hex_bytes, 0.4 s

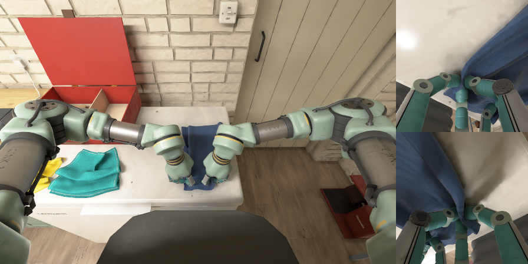R 48 587 288, -16 99 0, 25 4 -97, 3, tips 0 -10 143, 9 5 144, -7 4 143. L -45 587 286, 15 99 0, 25 -4 97, 3, tips 0 10 144, 9 -5 144, -7 -5 143. Base. Head 0 48. Camera 603, 0 75 67, 100 0 0

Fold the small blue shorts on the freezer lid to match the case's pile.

7FF7D471D800800800E438008008008008008008008008007F482E720800800800E42800800800800800800800800800800800800800800
